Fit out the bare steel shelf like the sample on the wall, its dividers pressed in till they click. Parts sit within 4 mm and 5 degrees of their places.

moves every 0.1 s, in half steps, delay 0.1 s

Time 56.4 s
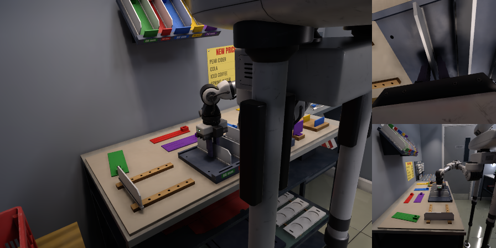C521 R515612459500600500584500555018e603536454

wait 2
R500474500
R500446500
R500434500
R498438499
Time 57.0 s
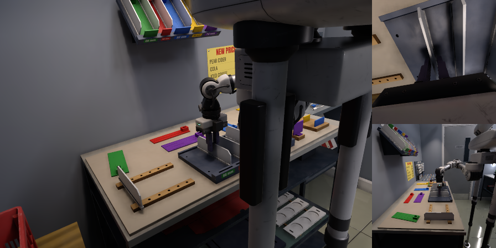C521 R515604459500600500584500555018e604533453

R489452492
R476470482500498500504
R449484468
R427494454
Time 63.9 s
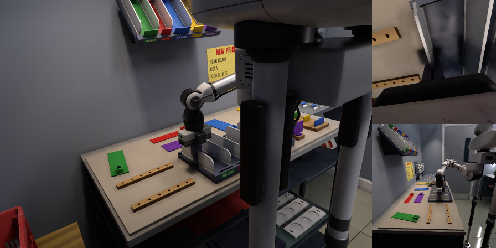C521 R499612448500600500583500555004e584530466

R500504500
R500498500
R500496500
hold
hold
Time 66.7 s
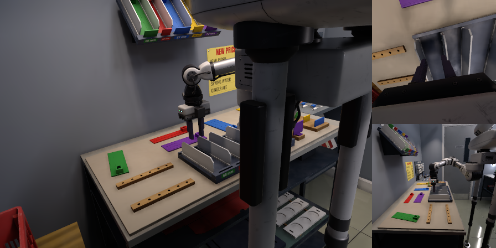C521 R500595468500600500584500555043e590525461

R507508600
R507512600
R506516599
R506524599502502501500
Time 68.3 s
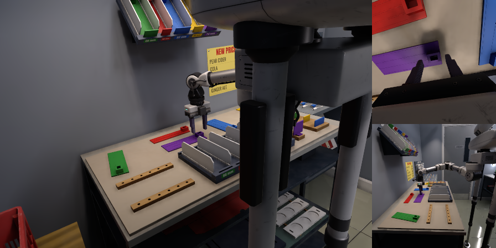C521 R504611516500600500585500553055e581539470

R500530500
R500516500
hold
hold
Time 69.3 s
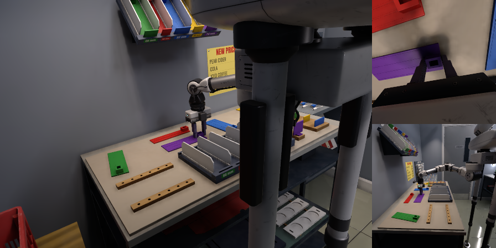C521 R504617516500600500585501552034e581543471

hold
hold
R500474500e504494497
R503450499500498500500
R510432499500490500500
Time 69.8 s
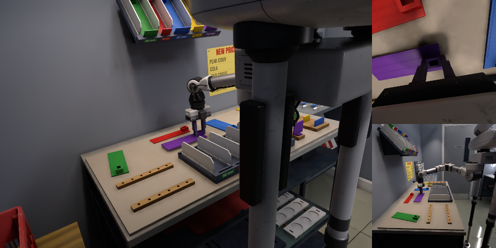C521 R505612516500600500585500553034e582541470

R522424498500480500500
R545424497500462500500
R564430496500446500500
R573448496500438500500
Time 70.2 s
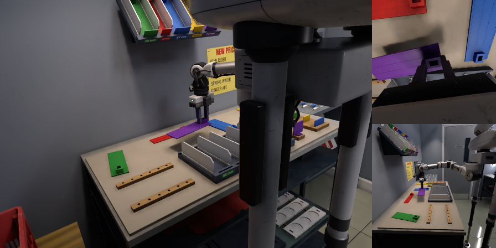C521 R511598515500600500572500570034e586535467

R575466495500434500500
R578480495498432499500
R578490495498432499500
R577496496500432500500
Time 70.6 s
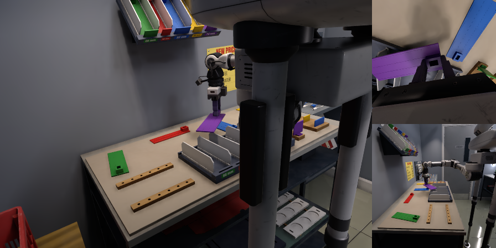C521 R528591514500600500530500595034e597534459

R577502496500432500500
R578504495500432500500
R575506495498432499500
R571508495499438497500
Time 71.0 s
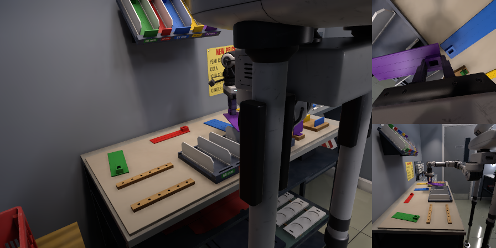C521 R545591513500600500480500598034e607537450

R561508497501446498500
R543506496500462500500
R526504498498476499500
R512504499498488499500
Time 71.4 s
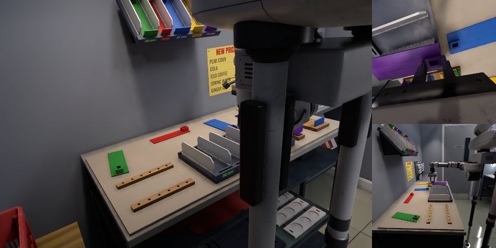C521 R556593512500600500447500585034e614540443

R504502500
hold
hold
R505500503
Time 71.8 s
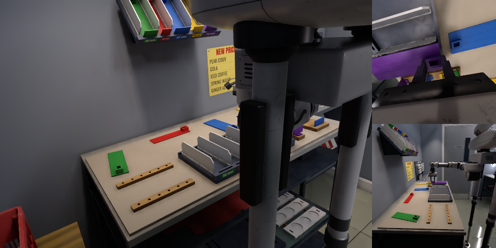C521 R557593512500600500444500583034e614540443

R511502506
R509502505
R504500502
hold
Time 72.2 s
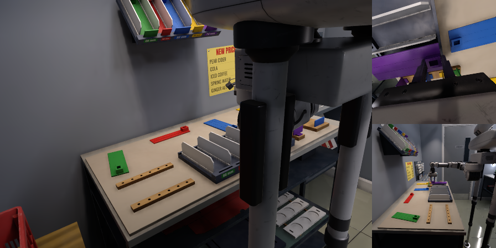C521 R559594513500600500445500583034e614541443

hold
R500514500496502500500
R500532500493500501500
R498546499493500501500
R498550499493500501500
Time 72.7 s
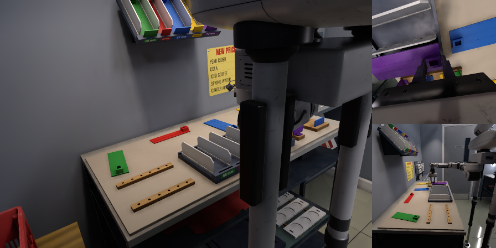C521 R559597513500600497445502583034e614542443

R498548499492500502500
R498544499492500502500
R501534498
R500522500
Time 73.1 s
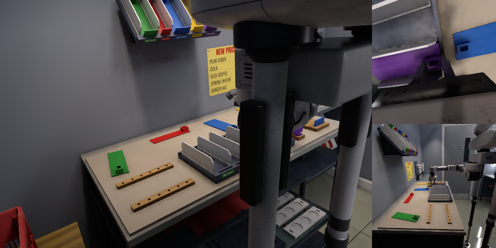C521 R558608513499600491445507583034e613549445

R501510503
R502504505501500498500
R501502503505500498500
R499504502511500497500
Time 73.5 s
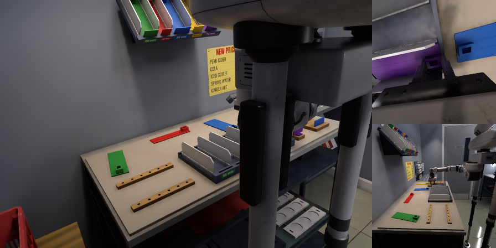C521 R559611513499600491445507583034e613549446

R498506499511500497500
R498506499510500499500
hold
R500502500
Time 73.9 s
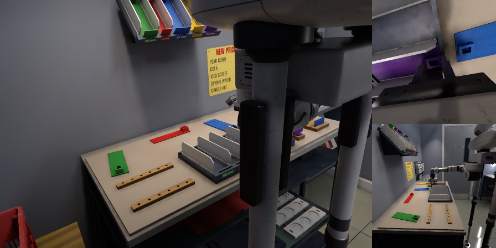C521 R558612513501600500445501584034e615549443

hold
hold
hold
hold
R500500500500500500512
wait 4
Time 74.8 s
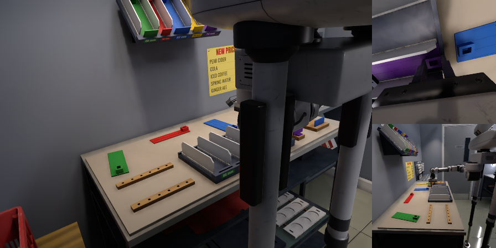C521 R558612513501600500445501584039e615550443

hold
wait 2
R500480500
R500460500
R499454502500510500500
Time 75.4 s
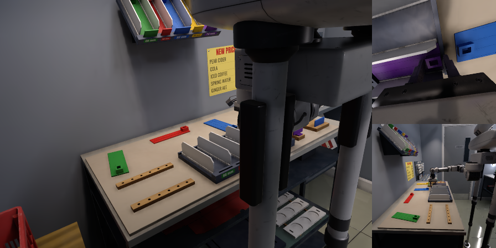C521 R558611513501600499445501584046e615549443

R498462504500522500509
R494466506500540500500
R493472510500558500500
R492476511500568500500e489490512
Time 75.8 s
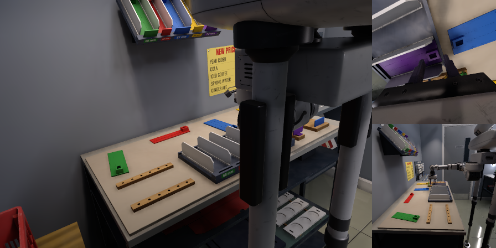C521 R558602514501600500460501591046e614544444

R492480511500572500500
R492486511500574500500
R490490510500574500500
R489494512502572501500
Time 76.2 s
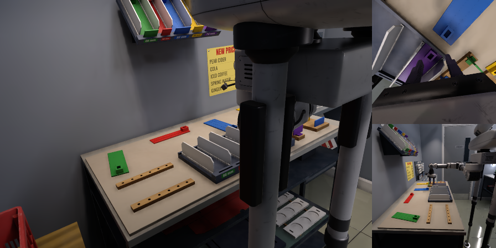C521 R556598516501600499511501599055e612541446

R491498513502572501500
R492500511500574500500
R492502511500574500500
R492504511500574500500
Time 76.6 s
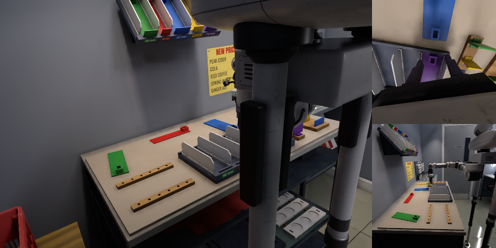C521 R554597519500600499561500579055e610539448

R492508511500574500500
R491510513502572501500
R489514512502572501500
R492516511500574500500
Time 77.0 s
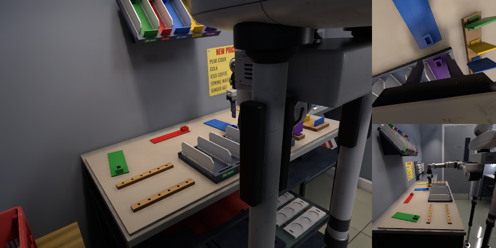C521 R552598521500600500594500535055e608537450

R492518511500574500500
R492520511500572500500
R490520510500572500500e492512511
R491520513500574500500e493510510
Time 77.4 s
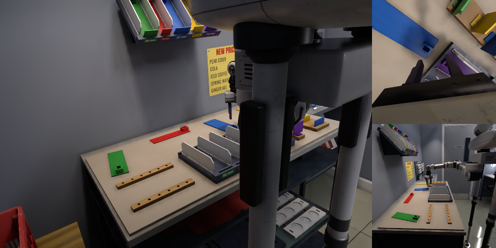C521 R550603524500600500597500475055e605538453

R491520513500572500500
R492518511500566500500
R493516508500558500500
R496514507500542500500
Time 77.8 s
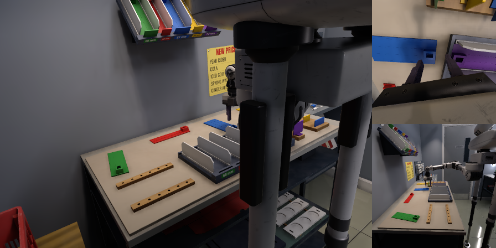C521 R548607527500600500572500431055e602539455

R497512505500526500500
R499506502500512500500
R500502500500504500500
hold
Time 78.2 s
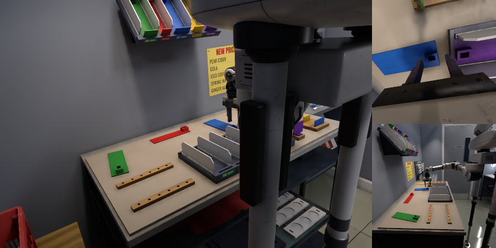C521 R548609527500600500559500419055e602539456

hold
R492520502
R486538504500502500500
R491540504
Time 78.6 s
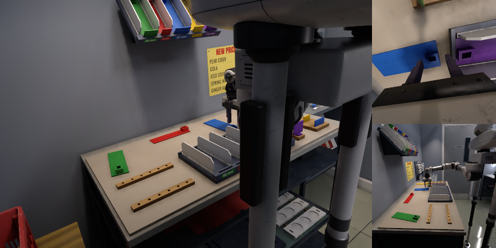C521 R547612528500600500559500419055e601540457

R496528503
R500514500
hold
hold
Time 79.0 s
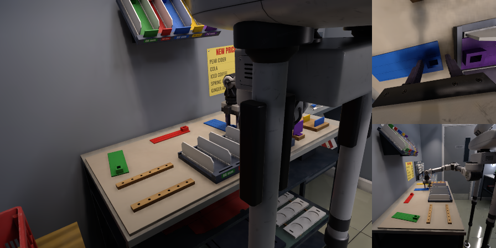C521 R546617528500600500558500419055e601543458

R500500500502500501460
R499500502502500501460
R500500500500500500460
R500500500500500500460
R500500500500500500464
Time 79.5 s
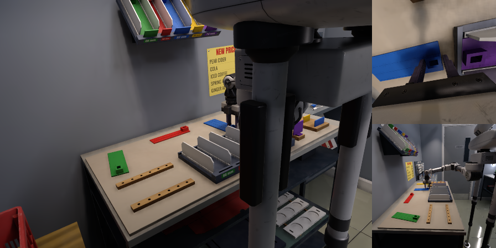C521 R546617528500600500558500419036e601543458

hold
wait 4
R500490500
R498478499
R497468496500490500500
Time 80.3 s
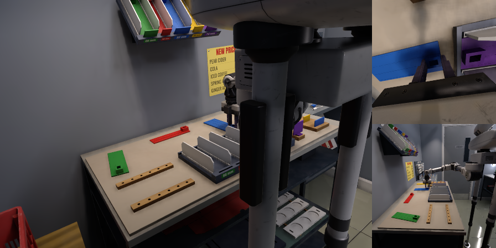C521 R546616528500600500558500419034e601543458

R496464491500478500500
R491462484500458500500
R487462477502442501500
R486460472502432501500
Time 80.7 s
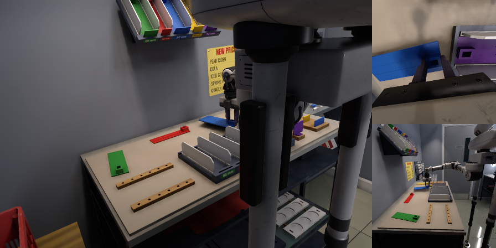C521 R544608526500600500575500434034e601539457

R485460469500428500500
R483462468500428500500
R484464471500428500500
R484466471500428500500
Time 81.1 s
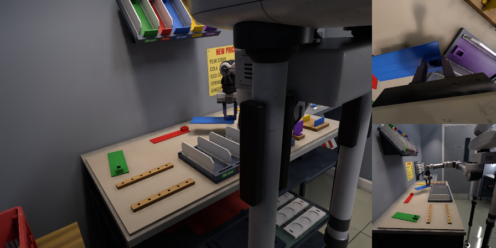C521 R541600519500600500598500482034e603536454

R484470471500428500500
R482476470500426500500
R485484469500426500500
R485490469500428500500
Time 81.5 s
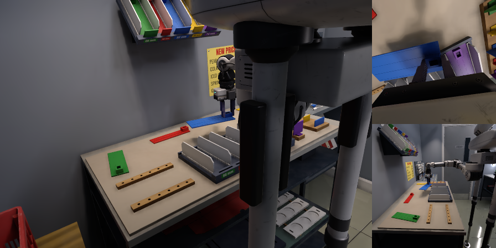C521 R537594513500600500593500536034e604534452

R484494471499428502500e505516498
R482496470499428502500
R484498471500428500500
R484498471500426500500
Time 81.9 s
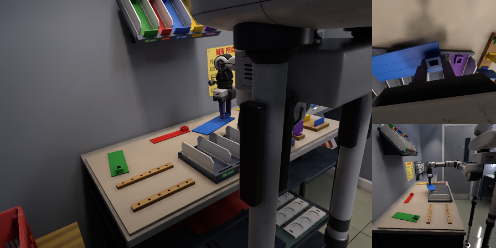C521 R534592506500600500561500579034e606536452

R485500469498426499500
R485502469498428499500
R482502470500428500500
R482502470499428502500
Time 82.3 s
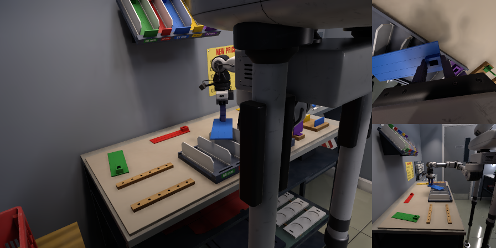C521 R530593500500600500510500599034e606538451

R484502471497428501500
R486502472498434499500
R488502475498442499500
R491500484498458499500
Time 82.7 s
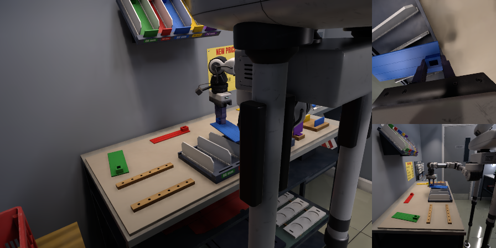C521 R527593493500600500460500592034e607541452

R494500490498474499500
R497500494
R499500497500498500500
hold
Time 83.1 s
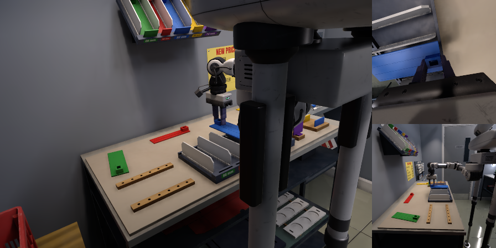C521 R526593491501600499445501584034e606542452

hold
R499516502497500501500
R499532502495500502500
R500544500493500501500
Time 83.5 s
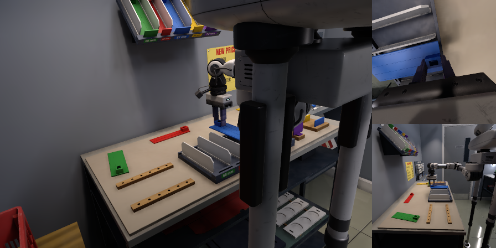C521 R526597492500600498445502584034e606544453

R501550498493500501500
R499550497493500501500
R499544497493500501500
R501532498
